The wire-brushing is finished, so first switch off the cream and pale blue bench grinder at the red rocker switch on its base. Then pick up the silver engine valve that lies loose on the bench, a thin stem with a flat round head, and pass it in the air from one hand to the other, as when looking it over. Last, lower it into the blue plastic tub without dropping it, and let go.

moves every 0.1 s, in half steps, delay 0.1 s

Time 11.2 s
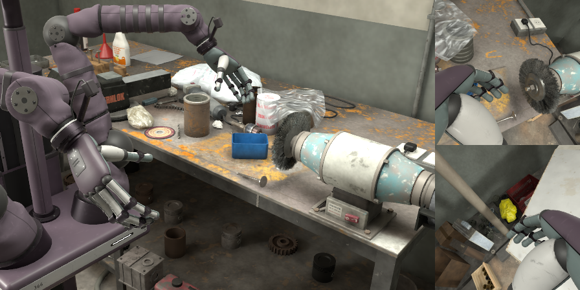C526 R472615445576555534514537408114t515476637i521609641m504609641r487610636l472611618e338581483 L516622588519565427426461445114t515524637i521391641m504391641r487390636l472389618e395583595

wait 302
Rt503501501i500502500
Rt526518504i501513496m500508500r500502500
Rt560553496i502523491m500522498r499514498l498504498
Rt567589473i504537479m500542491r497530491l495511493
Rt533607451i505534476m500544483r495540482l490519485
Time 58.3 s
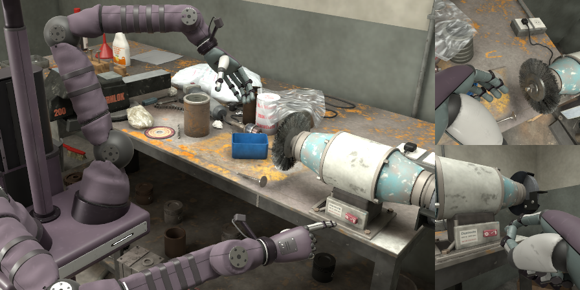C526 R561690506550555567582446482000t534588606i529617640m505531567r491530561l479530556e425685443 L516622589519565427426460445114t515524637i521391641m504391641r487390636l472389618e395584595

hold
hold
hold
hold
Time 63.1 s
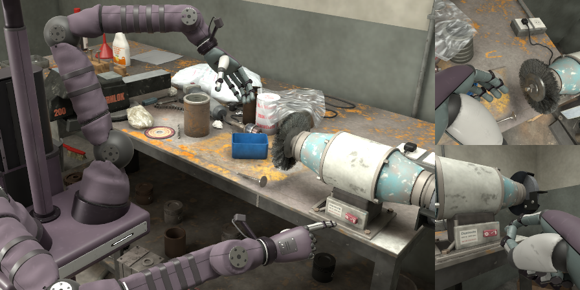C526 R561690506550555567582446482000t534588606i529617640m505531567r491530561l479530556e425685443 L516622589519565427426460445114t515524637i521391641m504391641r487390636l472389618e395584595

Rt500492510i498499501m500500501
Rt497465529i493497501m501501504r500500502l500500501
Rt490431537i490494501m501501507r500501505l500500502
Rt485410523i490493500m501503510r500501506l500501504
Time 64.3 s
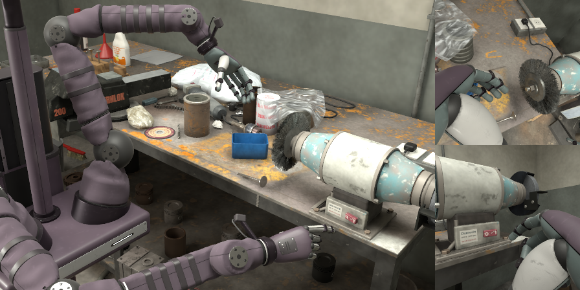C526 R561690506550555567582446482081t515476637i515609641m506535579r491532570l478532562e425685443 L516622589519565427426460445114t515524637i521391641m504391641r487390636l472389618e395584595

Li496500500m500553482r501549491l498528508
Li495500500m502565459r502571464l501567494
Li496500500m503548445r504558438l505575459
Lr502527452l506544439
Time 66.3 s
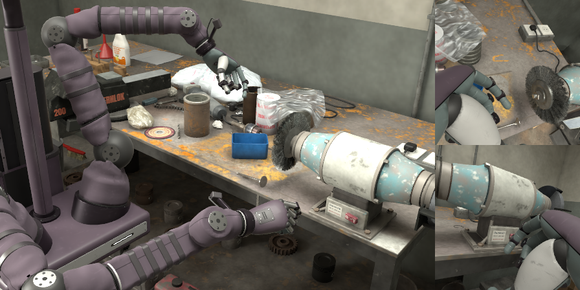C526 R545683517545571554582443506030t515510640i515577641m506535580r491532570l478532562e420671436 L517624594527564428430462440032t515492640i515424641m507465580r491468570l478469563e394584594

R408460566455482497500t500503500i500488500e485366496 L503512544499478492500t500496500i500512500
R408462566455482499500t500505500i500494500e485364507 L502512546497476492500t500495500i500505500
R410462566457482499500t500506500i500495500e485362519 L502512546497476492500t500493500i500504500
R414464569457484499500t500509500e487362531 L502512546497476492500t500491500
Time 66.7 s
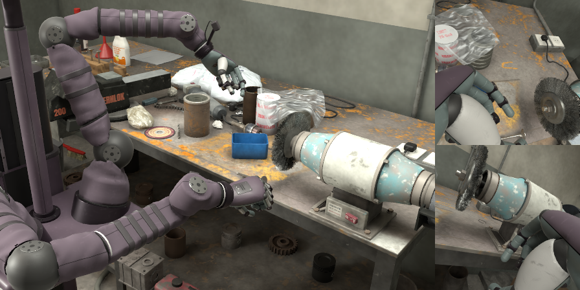C526 R530677527542582539580446527019t515515640i515563641m506535579r491532570l478532562e418652434 L519626601537562431436463432019t515486640i515438641m507465580r491468570l478469563e393583591

R431470570461486498500t500504499i500492498r500500499 L502512546497476492500t500497499i500507498r500500499
R449476573465486498500t500501500i500499500r500499500 L504512546497476492500t500499500i500501500r500499500
R474488577469488499500t500504499i500496498r500500499 L504512546499478492500t500496499i500504498
R493496580476490500500t500512498i501491497m500500497r500501497l500501497 L503514544499478494500t501487498i501510497m500499497r500499497l500499497
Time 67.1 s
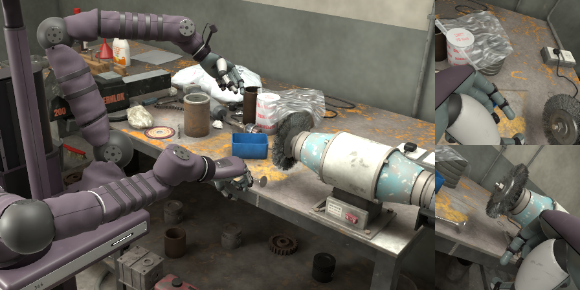C526 R519673537540589524576454545009t515521639i515557640m507535579r491532570l478532562e417632440 L520628608549559435444464425010t515479639i515442640m507466579r491468570l478469563e393583588

R510502582478492500500t500502500i500502500m500500501r500501500l500500501e546452580 L503514544497478494500t500499500i500501500m500499500r500501500l500499500
R518504582482492499500r500500501l500500501e547456585 L503512544497476494500t500502501i500495502r500501501l500500501
R522504584482494499500i499507502r500499502 L503512544497476492500
R522506584482494499500 L503512544499476492500m500500501
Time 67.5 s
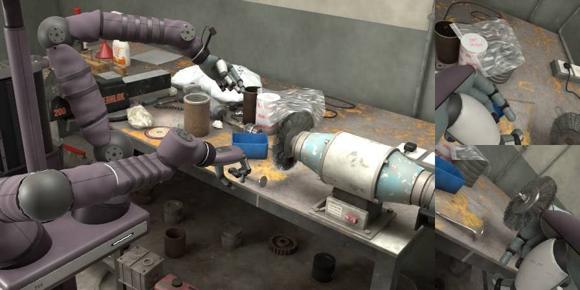C526 R519673548539591515574460554002t515527639i516556639m507535579r491533569l478532562e424624452 L522630615557557440451465420003t516473639i516446639m507465578r491468569l478468562e394582585

R522506584482494499500 L503512542499478492500
R522508584481492497500 L503510540499480494500
R522506584481492497500 L502510536497482494500
R520508584481494497500 L501508530497484494500
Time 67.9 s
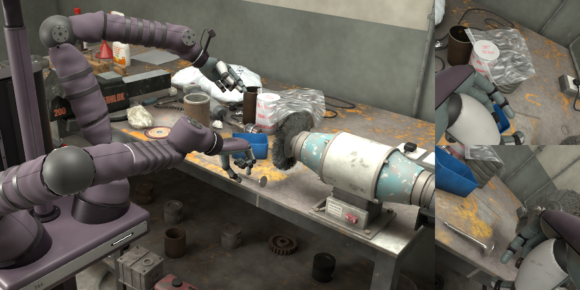C526 R523675563538592506572466561008t515524639i515560640m507535580r491532570l478532563e431619466 L523632623567553448461466414009t515476640i516440641m507465580r491468570l478468563e397580583

R519506578484494499500 L502506524499486496500
R516506570486494498500 L501504520499488496500
R513502553489496498500 L500502514
R508502537 L500502510500494498500
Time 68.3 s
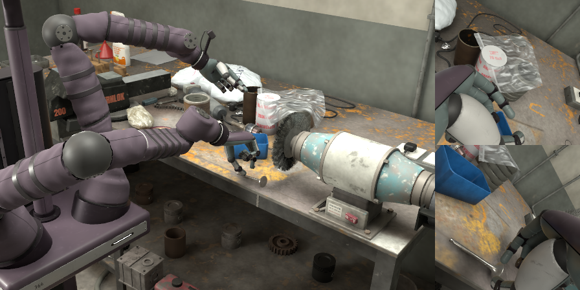C526 R527676575539592498569472567008t515524639i515560640m507535580r491532570l478532563e436618481 L524633628572551454468465412009t515476640i516440641m507465580r491468570l478468563e399579581

R504500522496498499500
hold
hold
hold
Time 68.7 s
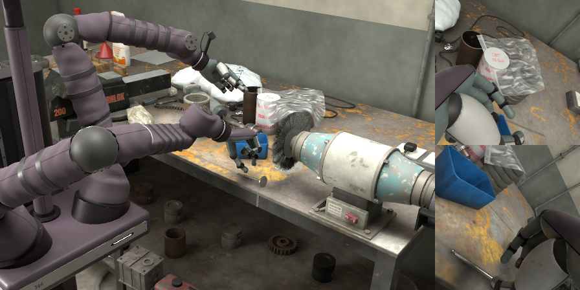C526 R528676580539592496568474569008t515524639i515560640m507535580r491532570l478532563e438618486 L525634630574550455470466411009t515476640i516440641m507465580r491468570l478468563e400579581

hold
hold
hold
L496496499
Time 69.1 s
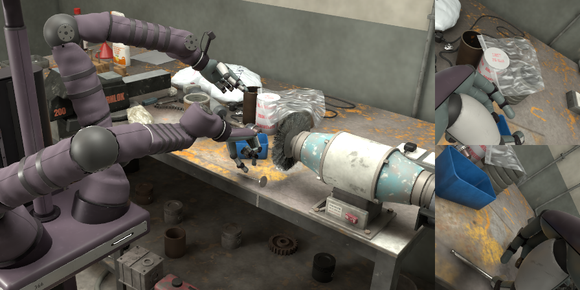C526 R529676580539592496568474569008t515524639i515560640m507535580r491532570l478532563e438618486 L525634630574550455470466411009t515476640i516440641m507465580r491468570l478468563e400579581

hold
hold
L496498499
hold
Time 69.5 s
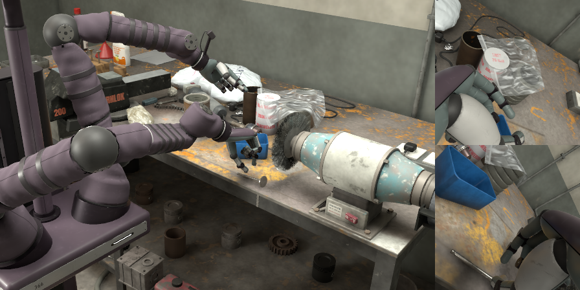C526 R528676580539592496568474569008t515524639i515560640m507535580r491532570l478532563e438618486 L524634630574550455470466411009t515476640i516440641m507465580r491468570l478468563e400579581

hold
hold
hold
hold
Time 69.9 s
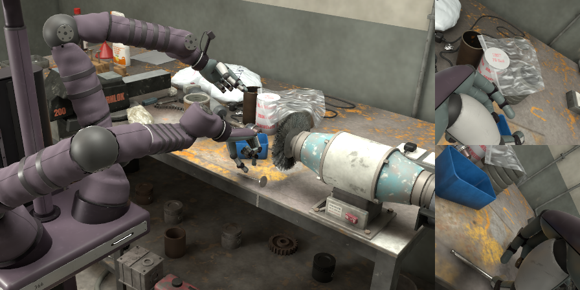C526 R529676580539592496568474569008t515524639i515560640m507535580r491532570l478532563e438618486 L524634630574550455470466411009t515476640i516440641m507465580r491468570l478468563e399579580

hold
hold
hold
hold
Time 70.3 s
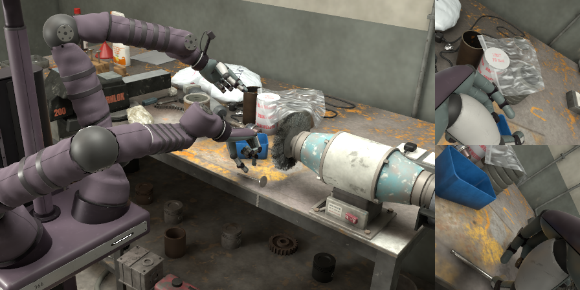C526 R529676580539592496568474569008t515524639i515560640m507535580r491532570l478532563e438618486 L524634630574550455470466411009t515476640i516440641m507465580r491468570l478468563e399579580

hold
hold
hold
hold
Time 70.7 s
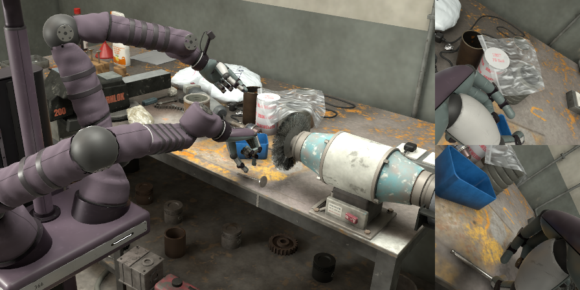C526 R529676580539592496568474569008t515524639i515560640m507535580r491532570l478532563e438618486 L524634630574550455470466411009t515476640i516440641m507465580r491468570l478468563e399579580

hold
hold
hold
hold
